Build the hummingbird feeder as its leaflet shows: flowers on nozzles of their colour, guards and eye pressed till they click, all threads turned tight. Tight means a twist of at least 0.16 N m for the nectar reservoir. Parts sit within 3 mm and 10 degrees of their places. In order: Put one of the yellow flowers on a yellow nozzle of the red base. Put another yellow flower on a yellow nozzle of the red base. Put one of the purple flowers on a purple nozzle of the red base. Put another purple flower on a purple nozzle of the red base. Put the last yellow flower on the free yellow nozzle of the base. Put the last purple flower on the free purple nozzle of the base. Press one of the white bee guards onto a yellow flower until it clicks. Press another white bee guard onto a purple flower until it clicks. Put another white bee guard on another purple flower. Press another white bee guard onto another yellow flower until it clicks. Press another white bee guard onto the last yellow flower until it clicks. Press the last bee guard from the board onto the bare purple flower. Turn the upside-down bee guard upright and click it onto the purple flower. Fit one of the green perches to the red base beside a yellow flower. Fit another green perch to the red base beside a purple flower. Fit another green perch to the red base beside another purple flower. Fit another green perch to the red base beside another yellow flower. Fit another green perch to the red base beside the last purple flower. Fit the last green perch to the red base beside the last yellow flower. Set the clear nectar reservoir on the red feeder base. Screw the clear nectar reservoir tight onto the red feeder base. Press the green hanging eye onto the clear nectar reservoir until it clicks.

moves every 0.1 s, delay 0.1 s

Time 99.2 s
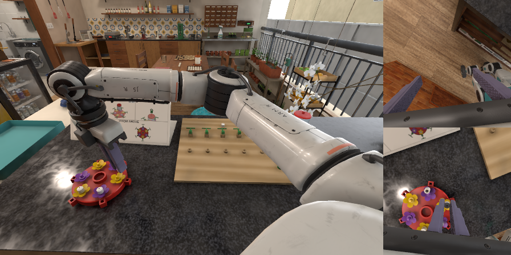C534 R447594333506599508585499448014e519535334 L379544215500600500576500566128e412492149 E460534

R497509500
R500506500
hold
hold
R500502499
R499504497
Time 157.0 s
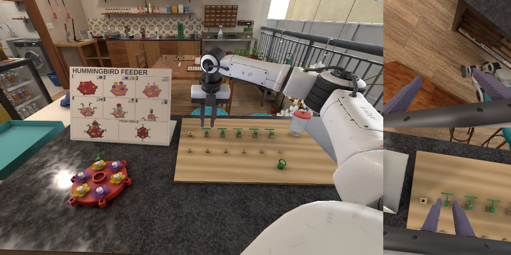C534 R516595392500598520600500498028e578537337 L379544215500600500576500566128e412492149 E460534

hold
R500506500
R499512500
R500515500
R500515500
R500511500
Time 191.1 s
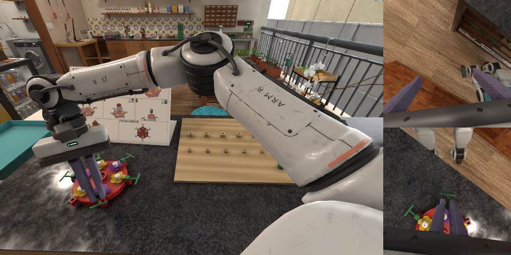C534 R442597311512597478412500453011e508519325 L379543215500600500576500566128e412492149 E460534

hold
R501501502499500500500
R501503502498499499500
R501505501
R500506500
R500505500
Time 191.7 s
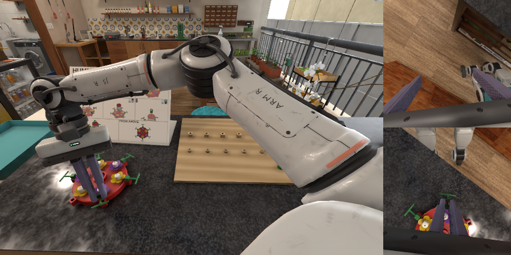C534 R442598312513596477412500453011e508520325 L379543215500600500576500566128e412492149 E460534

R500505500
R500506501
R500507501
R500508500
R500507500
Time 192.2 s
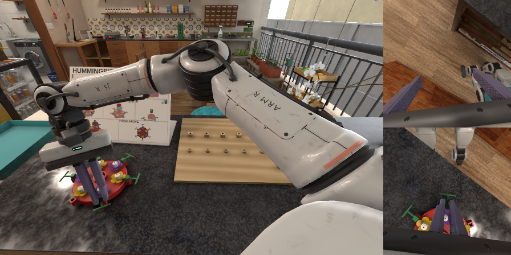C534 R442601312513596477412500453011e508522325 L379543215500600500576500566128e412492149 E460534

R500504500
hold
hold
R500501500500500500510
R500501500500500500506
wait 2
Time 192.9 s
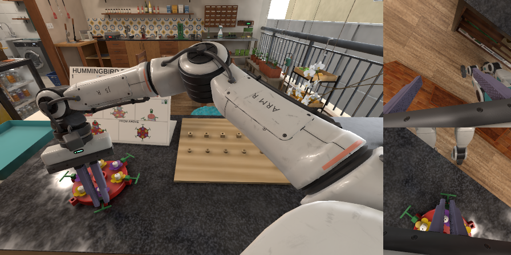C534 R442603312513596477412500453019e507522325 L379543215500600500576500566128e412492149 E460534

R500497500
R500491500
R501483501
R503476502500499500500
R512478506500494500511
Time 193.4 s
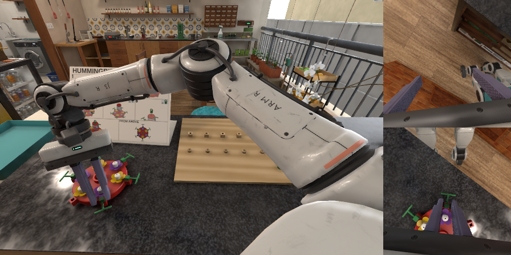C534 R443599312513596477412500453017e508521325 L379543215500600500576500566128e412492149 E460534

R526487513500487500500
R539496521500480500500e529491513
R550499526500474500500
R555500529501471500500
R557500530501471500500
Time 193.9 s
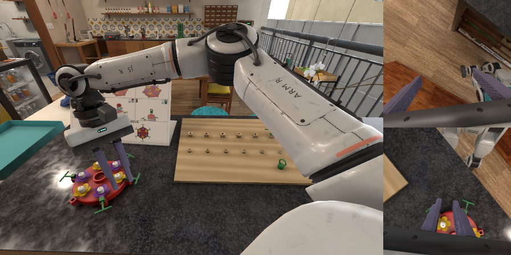C534 R459593321518597482429500429028e521515331 L379544215500600500576500566128e412492149 E460534

R557500531500471500500
R557500531500470500500
R557500531500470500500e550500505
R556500531500471500500
R555500531500471500500
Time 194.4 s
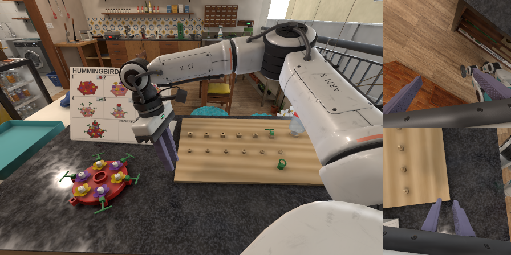C534 R490593338523597495478500402028e549516337 L379544215500600500576500566128e412492149 E460534

R556500531501471500500
R556500531501471500500
R555500531500470499500e553515487
R554500531500470499500e551518483
R554500531500471500500e550523479
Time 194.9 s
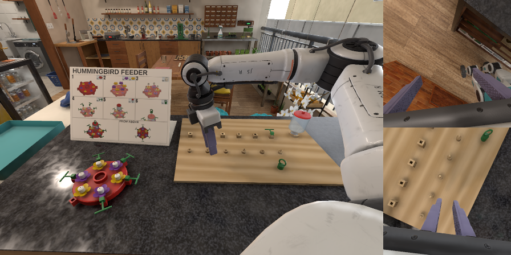C534 R520593355521598508534500406028e579523334 L379544215500600500576500566128e412492149 E460534

R555500530500471500500
R555499530500470499500
R555499531500470499500
R555500531500471499500
R554500530500471499500
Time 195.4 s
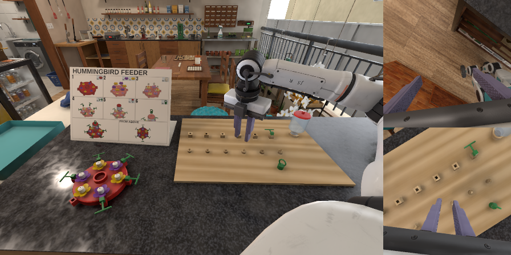C534 R550593372512598517579501439028e604538320 L379544215500600500576500566128e412493149 E460534

R554500530500471499500
R552500529500472499500e509517487
R547499526500475499500
R535500520500481500500
R521500513500489499500
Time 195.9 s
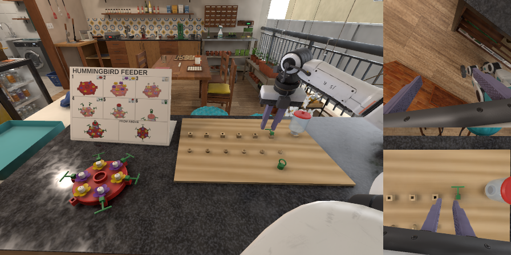C534 R578593387502598520599501487028e612549311 L379544215500600500576500566128e412492149 E460534

R510501507501495499500
R503503503
R500504501
hold
R500501500
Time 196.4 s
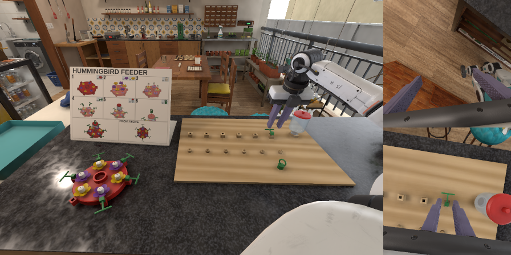C534 R584595391500598520600500498028e612549311 L379544215500600500576500566128e412492149 E460534

hold
hold
R500505500500499500500
R501511500
R501514500
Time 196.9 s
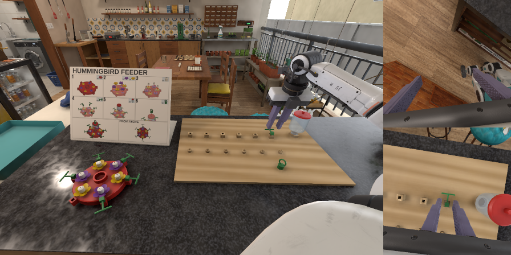C534 R584597391500598520600500499028e613549311 L379544215500600500576500566128e412492149 E460534

R500514500
R500510500
R500506500
hold
hold
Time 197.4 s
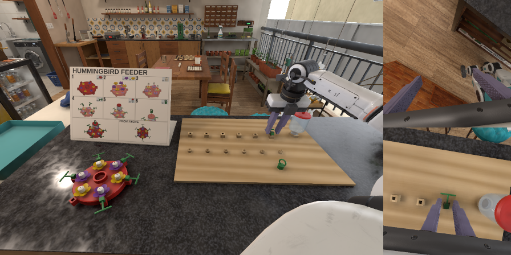C534 R584602391500598520600500499028e613550310 L379544215500600500576500566128e412492149 E460534

R500500500500500500472
hold
hold
hold
hold
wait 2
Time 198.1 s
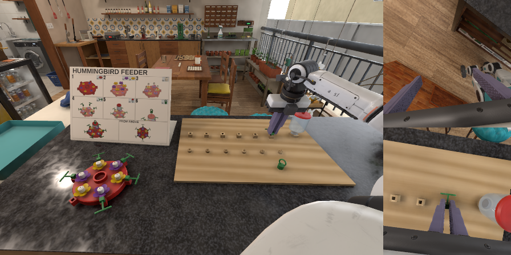C534 R584602391500598520600500499011e613550309 L379544215500600500576500566128e412492149 E460534

hold
R500494500
R499486500
R496476498500502500500
R490471496500506500500
R476478489500516500500
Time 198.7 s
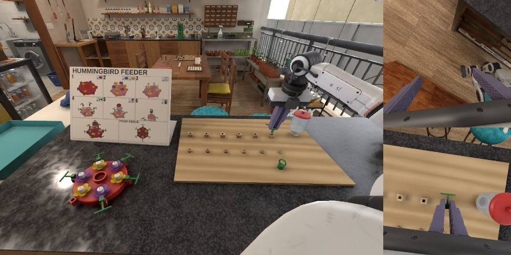C534 R583594390500598521600500497011e613549310 L379544215500600500576500566128e412492149 E460534

R460490482500527500500
R449497476500534500500
R443500473499538500500
R441501471499539500500
R441501471500539501500e469469526
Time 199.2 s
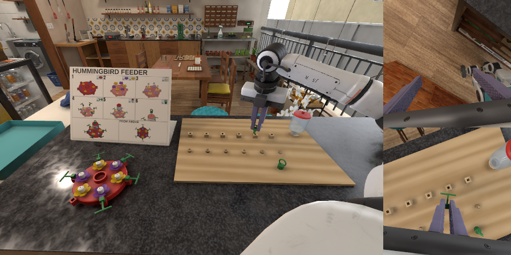C534 R558590379513598517582499443011e607541318 L379544215500600500576500566128e412492149 E460534

R440500470500540501500e463465526
R440499471500540501500e455467526
R440501470500540501500e449472524
R439500470500540501500e447476520
R438500470500540501500e446481516
